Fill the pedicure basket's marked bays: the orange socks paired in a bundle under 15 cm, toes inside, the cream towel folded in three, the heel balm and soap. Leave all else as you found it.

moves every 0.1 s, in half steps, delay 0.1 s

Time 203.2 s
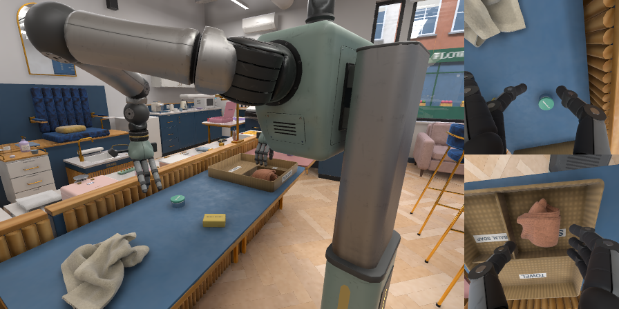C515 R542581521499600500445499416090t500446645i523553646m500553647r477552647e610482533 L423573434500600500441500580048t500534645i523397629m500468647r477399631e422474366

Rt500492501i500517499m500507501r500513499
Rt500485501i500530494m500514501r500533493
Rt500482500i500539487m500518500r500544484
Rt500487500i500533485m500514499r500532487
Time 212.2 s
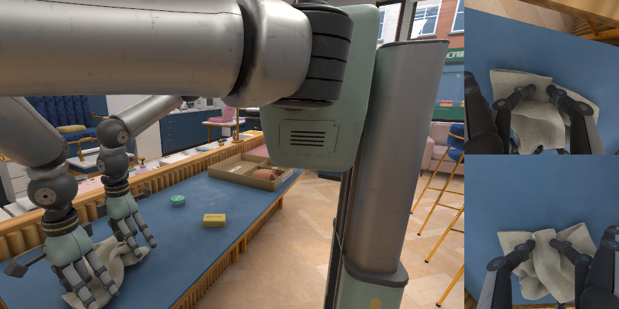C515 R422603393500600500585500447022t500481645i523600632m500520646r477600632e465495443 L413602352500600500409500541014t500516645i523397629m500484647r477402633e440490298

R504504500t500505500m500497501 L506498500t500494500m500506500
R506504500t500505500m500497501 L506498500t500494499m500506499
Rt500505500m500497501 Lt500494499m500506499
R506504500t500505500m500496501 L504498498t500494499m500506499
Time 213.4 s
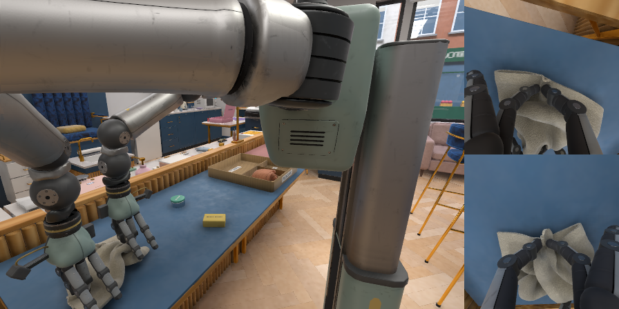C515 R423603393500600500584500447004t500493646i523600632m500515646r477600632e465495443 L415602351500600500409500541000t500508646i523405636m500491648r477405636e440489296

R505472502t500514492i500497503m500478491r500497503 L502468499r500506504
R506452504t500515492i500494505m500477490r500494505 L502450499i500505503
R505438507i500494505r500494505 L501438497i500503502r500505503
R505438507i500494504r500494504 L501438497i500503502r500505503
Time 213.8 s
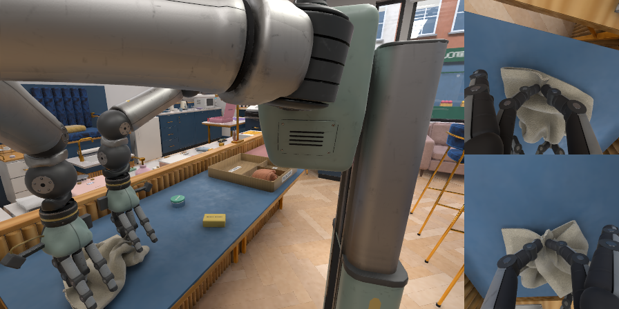C515 R424596393500600500585500447002t500494645i523596635m500513646r477596635e465491445 L415594351500600500409500541000t500508646i523411640m500491648r477411640e441486294

R504444505i500495504r500495503e502460506 L501444497i500503502
R504450505i500496503r500496502 L501452497i500502501r500503502
R503464503i500495503r500494504 L501464497r500503501e504478498
Ri500497502r500493504 Lr500502501
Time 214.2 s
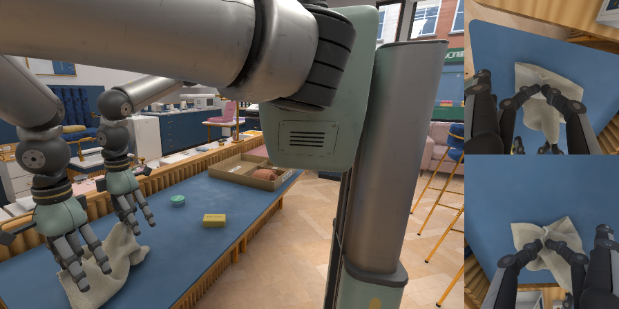C515 R424584394500600500585500447002t500494645i523589640m500513646r477588640e466481448 L415582350500600500409500541000t500508646i523414642m500491648r477416643e444479291

R503496503i500499500r500493504 Li500502501
Ri500498501r500497502 Li500503501r500502501
Rr500497501
Ri500496502 Li500503501
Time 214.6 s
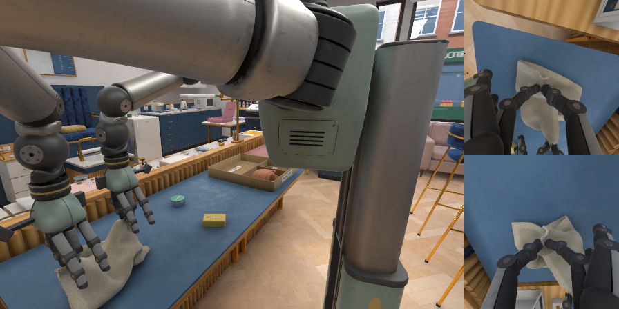C515 R424583394500600500585500447002t500494645i523586642m500513646r477582644e466481448 L415582350500600500409500541000t500508646i523417643m500491648r477419644e444478291

R503498501r500499500 Li500504502
Ri500497501r500498501 L503498503i500505502r500502500
Ri500497501r500497501 L503498503
Ri500497501 Lr500502501
Ri500496502 Lr500501501
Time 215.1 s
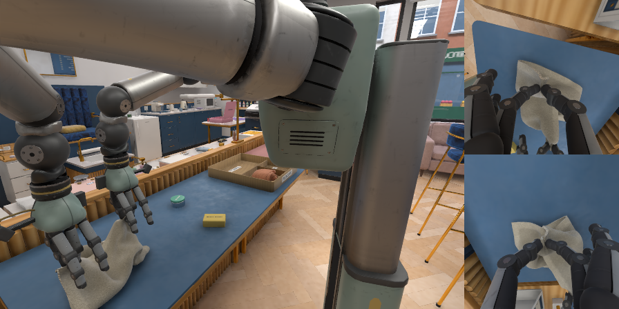C515 R424583394500600500585500447002t500494645i523581643m500513646r477579645e466481448 L415582350500600500409500541000t500508646i523422645m500491648r477421644e444478291

hold
R503494503 L503492503
R506472510500496500500 L502470506500498500500r500501500
R508444520500490500500 L501444508500496500500
R512418528500486500500 L503418512500492500500
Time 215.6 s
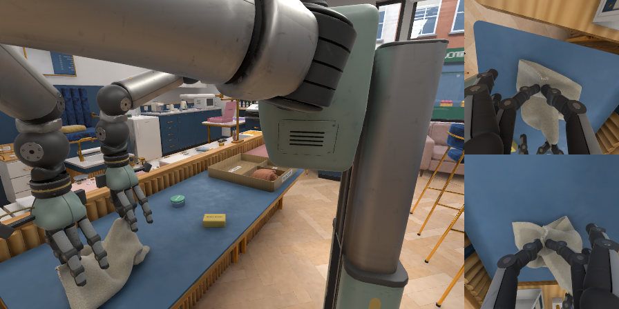C515 R424579395500600500586500448002t500494645i523578645m500513646r477578645e466477451 L415578350500600500408500540000t500508646i523423645m500491648r477422645e444475291

R514402533500482500500 L502400514500490500500e512438508
R513394536500480500500e527414528 L500390515498490501500e516422517
R515394537499482498500e533412521 L501392517498490501500e518418523
R514396538499484498500e533422523 L504394520500492500500e520426522
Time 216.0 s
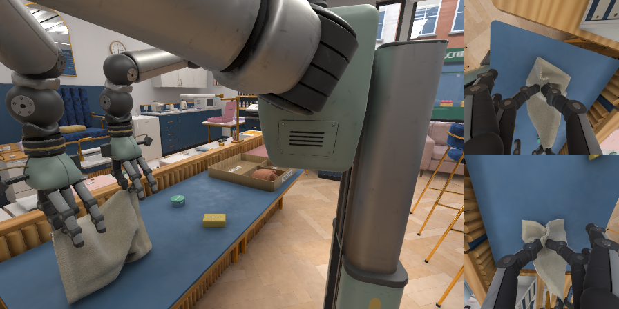C515 R427558402499600500592501460002t500494645i523578645m500513646r477578645e472460458 L414557353500600500406500533000t500508646i523423645m500491648r477423645e448460293

R512398538500486500500e540422518 L503396523500492500500e522426528
R512396540500488500500e546424516 L503396527499494498500e527420539
R513398542500490500500e546432516 L506398530499494498500e528424542
R513400547500492500500e551430509 L508398536e532428545
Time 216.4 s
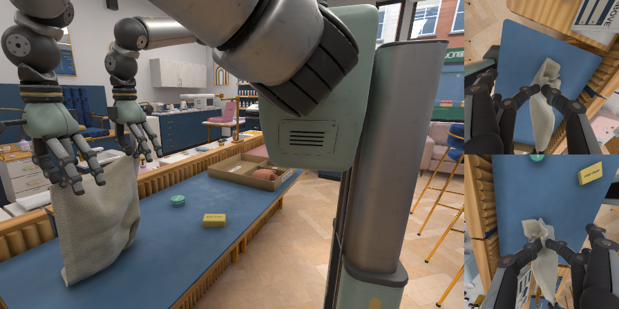C515 R429536410500600500595500470002t500494645i523578645m500513646r477578645e482443463 L415534358500600500404500528000t500508646i523423645m500491648r477423645e455443299

R514400548502494499500e552436504 L508400540500498500500e532434550
R514398548e552444504 L510402544500498500500e537434556
R512400549500498500500e557442496 L509402548e540436564
R512400554e557444491 L509402548e536448565
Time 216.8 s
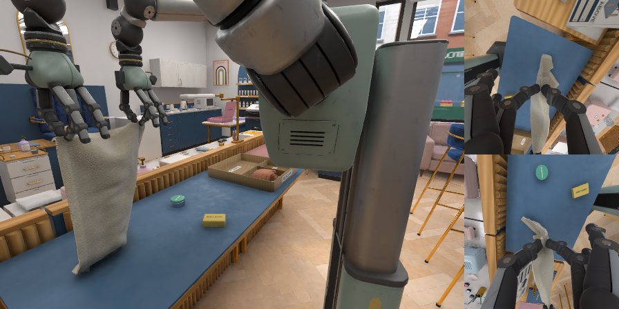C515 R431517419500600500596500473002t500494645i523578645m500513646r477578645e491432465 L416515365500600500404500527000t500508646i523423645m500491648r477423645e461432306

R513404553e549454488 L511406547e537452567
R512408549e544460480 L510412546e543452571
R511420543e543462467 L510422539
R508434534e535468464 L509436531
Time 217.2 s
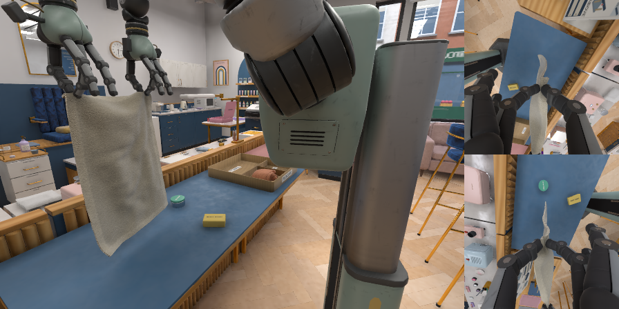C515 R433496430500600500596500474002t500494645i523578645m500513646r477578645e504421464 L418495375500600500404500527000t500508646i523423645m500491648r477423645e471420320

R506450524 L506452524e524482548
R505474511 L503474512e516488532
R503494503
hold
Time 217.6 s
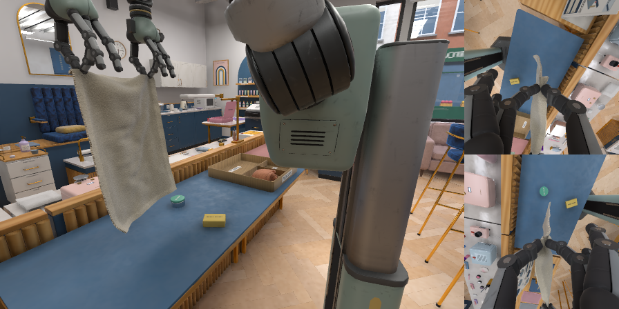C515 R434486436500600500596500473002t500494645i523578645m500513646r477578645e510416459 L419484381500600500404500527000t500508646i523423645m500491648r477423645e477416330

hold
hold
hold
L506498498
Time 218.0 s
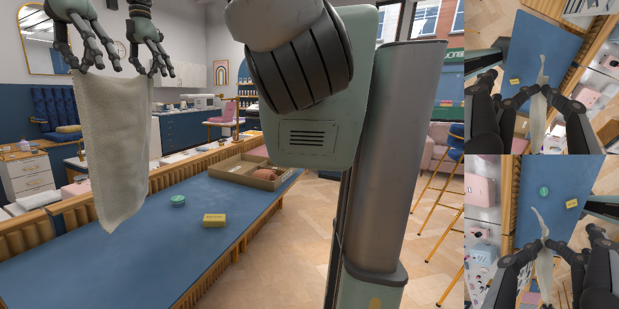C515 R434486436500600500596500473002t500494645i523578645m500513646r477578645e510416459 L418484381500600500404500527000t500508646i523423645m500491648r477423645e476416329

R504498500
hold
R504500498
hold
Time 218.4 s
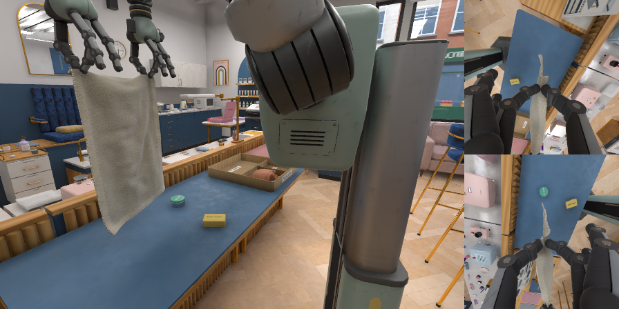C515 R434486436500600500596500473002t500494645i523578645m500513646r477578645e510416459 L419484380500600500404500527000t500508646i523423645m500491648r477423645e477416329

hold
hold
B499496499
B497489497
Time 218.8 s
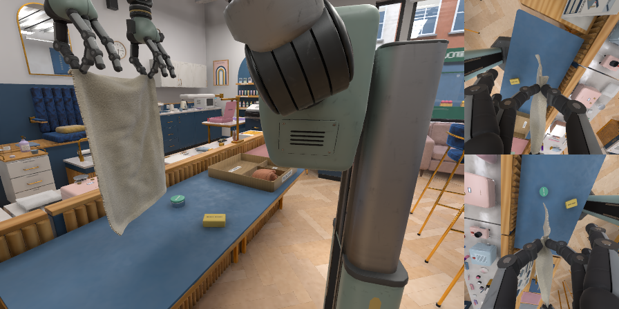C515 R434486436500600500596500473002t500494645i523578645m500513646r477578645e510416459 L419484380500600500404500527000t500508646i523423645m500491648r477423645e477416329

B495481495
B493474493
B491467491
B489460489
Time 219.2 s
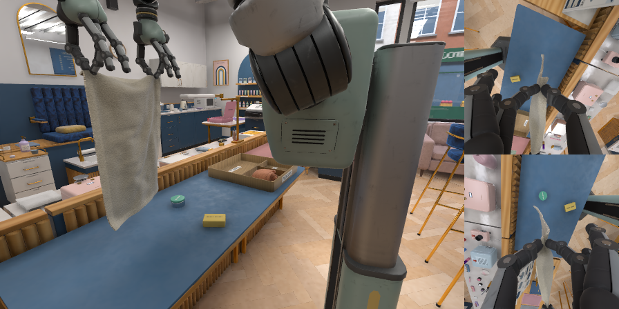C515 R439486445500600500596500472002t500494645i523578645m500513646r477578645e518416470 L423485390500600500404500528000t500508646i523423645m500491648r477423645e481416341

B487454487
B485449485
B484444484
L505498502 B483441484
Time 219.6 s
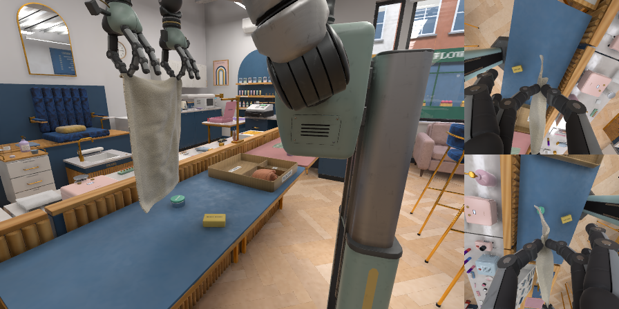C515 R451486465500600500595500468002t500494645i523578645m500513646r477578645e529416485 L433485411500600500405500532000t500508646i523423645m500491648r477423645e489416357

B482437482
B481433481
L505498502 B481432481
B480431481
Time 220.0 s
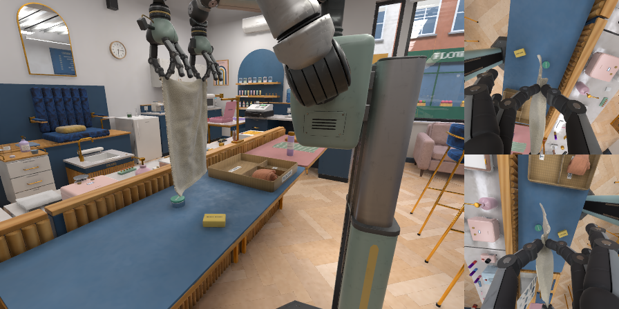C515 R471486494500600500593500463002t500494645i523578645m500513646r477578645e549416510 L450485441500600500407500537000t500508646i523423645m500491648r477423645e502416384

B480431480
B480432480
B482435482
B482436482
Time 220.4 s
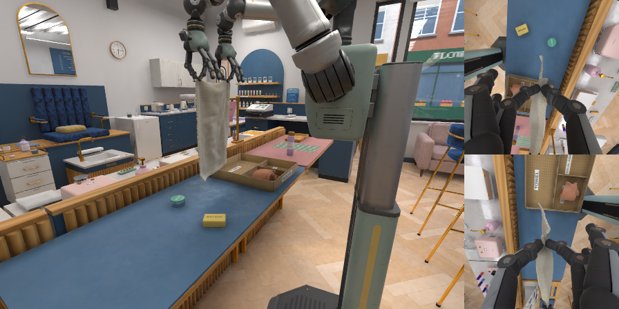C515 R495486526500600500591500458002t500494645i523578645m500513646r477578645e573416536 L470484474500600500409500542000t500508646i523423645m500491648r477423645e519416413

B483440483
B484444484
B485448485
B487454487
